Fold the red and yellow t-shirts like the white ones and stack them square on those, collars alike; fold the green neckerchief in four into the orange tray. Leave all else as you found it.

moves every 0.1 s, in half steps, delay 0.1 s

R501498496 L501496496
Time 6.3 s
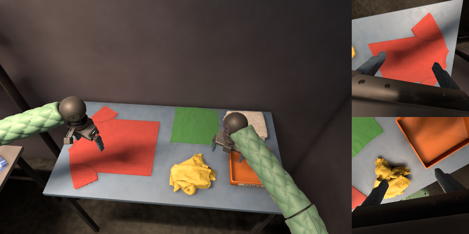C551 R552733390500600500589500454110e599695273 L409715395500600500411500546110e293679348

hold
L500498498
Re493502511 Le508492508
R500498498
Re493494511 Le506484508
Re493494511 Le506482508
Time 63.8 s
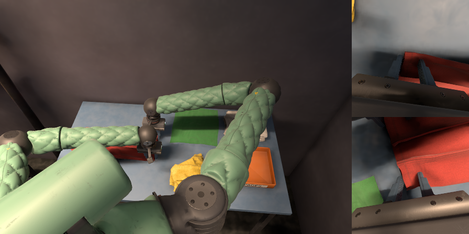C551 R469772441497599488400499509034e585671422 L467772412500600509400500510037e346694378

R503506497501500496493 L501506496500500498494
hold
hold
hold
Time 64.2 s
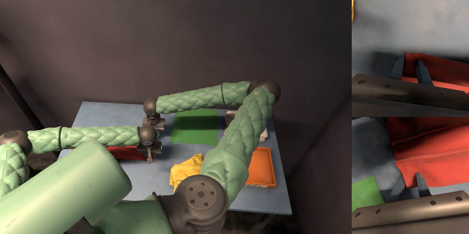C551 R469772441498599489400499509028e585671422 L466772412500600509400499510028e346694379

R503506495499500498494 L501506496500500498493
hold
hold
hold
R503506497499502498494 L501506496499500498494
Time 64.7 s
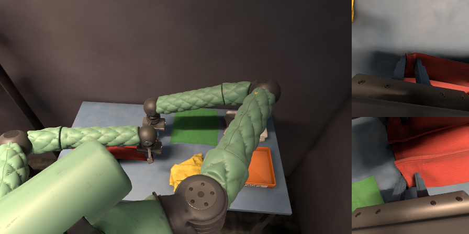C551 R469772441498599488400499509022e585671422 L466772412500600509400499510022e346694379

hold
R503506495499500498493 L501506496500500498493
hold
R503506497500500498495 L501506496500498498495
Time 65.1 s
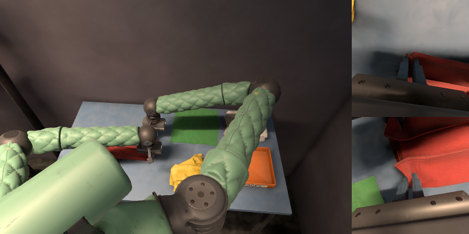C551 R469772441498599488400499509010e585671422 L467772412500600509401499510010e346694379

R503506497500500498495 L501506496500498498495
hold
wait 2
R503506497499502498490 L501506496498500500490
hold
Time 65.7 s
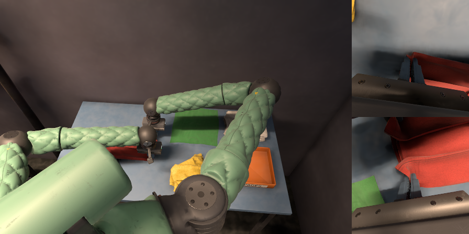C551 R469772441498599488400499509005e585671422 L467772412501600509400500509005e346695378

hold
hold
hold
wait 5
R490490498499500496500 L488490497501500496500
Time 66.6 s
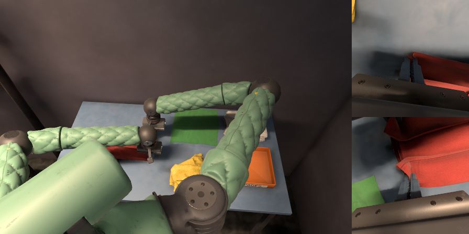C551 R469772441498599488400499510004e585671422 L467772412500600509400499510004e346695378

R480472499500500492500 L476472498499500494500
R469462499500498492500 L467464500500500492500
R466460498500498492500 L467460500500500492500
R465462500500500492500 L465462500499500494500
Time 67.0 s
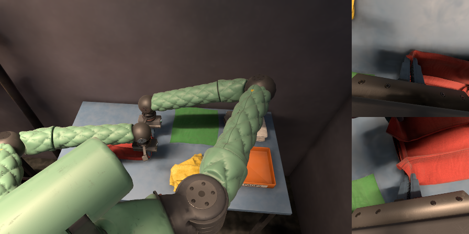C551 R466768441502599488400503509004e581669425 L463768412504600509401503510004e340693376

R465460502500500492500e450484527 L465460500499500494500e461482482
R465460502500500492500 L465460502498500491500e458484479
R461458501498500491500 L462460503498500491500e455490474
R458458502498500491500 L458458502499500489500e454492470
